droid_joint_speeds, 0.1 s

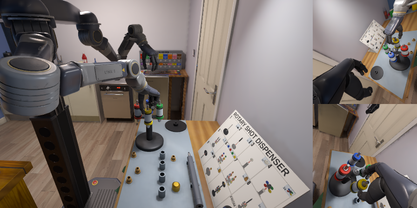R joints 54 75 -103 113 64 -48 11, 422 -88 242, 0 0 -100, 61 79 0, 41, tips 14 18 124, 24 73 125, 7 75 126, -10 42 57, -22 41 52. L joints 64 56 -57 123 67 -95 5, 411 202 373, 0 0 -100, -83 56 0, 44, tips 15 -17 124, 24 -76 125, 6 -76 125, -10 -40 66, -22 -39 59. Torso joints 789. Base. Camera 485 -734 565, -3 91 -42, 100 4 0

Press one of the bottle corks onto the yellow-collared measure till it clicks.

[0.00, 0.00, 0.00, 0.00, 0.00, 0.00, 0.00, 0.54, 0.000, 0.000, 0.000, 0.000, 0.000, 0.000, 0.000, 0.000, 0.000, 0.000, 0.000, 0.000, 0.000, 0.000, 0.000, 0.00, 0.00, 0.00, 0.00, 0.00, 0.00, 0.00, 0.55, 0.000, 0.000, 0.000, 0.000, 0.000, 0.000, 0.000, 0.000, 0.000, 0.000, 0.000, 0.000, 0.000, 0.000, 0.000, 0.000, 0.000, 0.000, 0.00]
